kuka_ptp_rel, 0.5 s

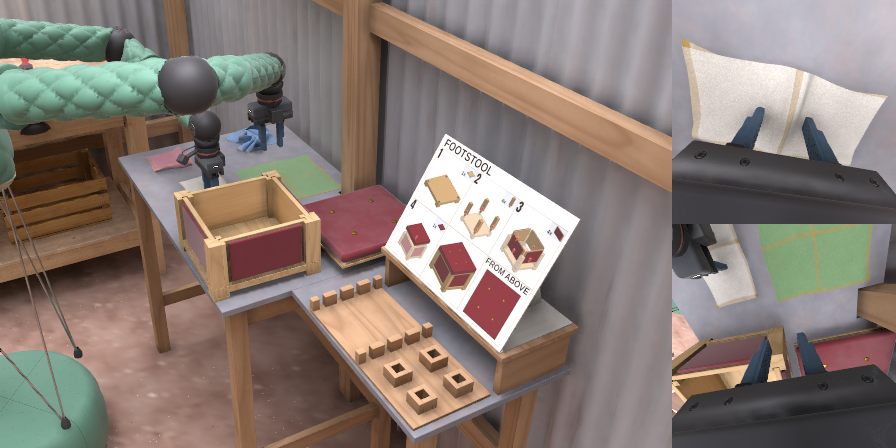R joints 106 46 -117 101 97 -73 -38, 798 -263 211, 0 0 -100, 100 -1 0, 37. L joints 74 20 -98 100 -108 80 83, 676 -92 13, 0 0 -100, -1 100 0, 54. Torso joints 724. Base. Camera 44 -1941 1103, 42 74 -53, 87 -49 1

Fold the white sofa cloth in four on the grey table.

L: PTP_REL {A1 0.01, A2 -0.03, A3 0.01, A4 -0.11, A5 0.06, A6 -0.01, A7 -0.27}
L: GRIP(42.7)
